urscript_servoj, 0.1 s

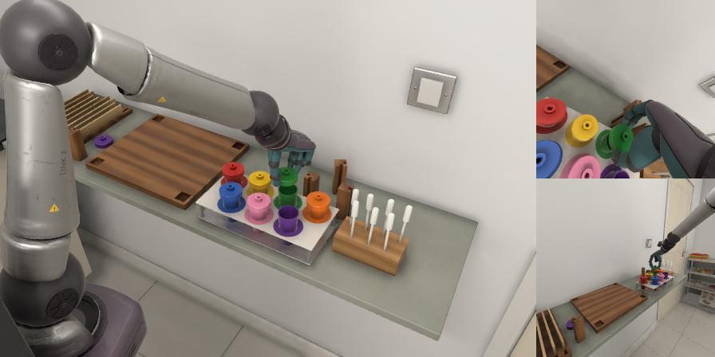R joints 27 19 -13 106 34 23 -41, 487 -278 137, 0 0 -100, 91 -41 0, 45, tips 15 15 125, 24 75 125, 6 75 125, -10 43 56, -22 42 51. Torso joints 696. Base. Camera -289 -422 762, 76 18 -63, 23 -97 -1
servoj([0.4639, 0.3329, -0.2310, 1.8472, 0.5876, 0.3940, -0.7123])
rq_move(136)
set_thumb([0.015, 0.015, 0.125])
set_index([0.024, 0.075, 0.125])
set_middle([0.006, 0.075, 0.125])
set_ring([-0.010, 0.043, 0.056])
set_little([-0.022, 0.042, 0.051])
set_torso([0.696])
set_base([0.000, 0.000, 0.0000])

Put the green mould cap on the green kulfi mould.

servoj([0.4917, 0.3465, -0.2095, 1.8619, 0.6177, 0.3602, -0.7509])
rq_move(175)
set_thumb([0.016, 0.025, 0.124])
set_index([0.024, 0.069, 0.125])
set_middle([0.006, 0.071, 0.124])
set_ring([-0.010, 0.044, 0.055])
set_little([-0.021, 0.042, 0.051])
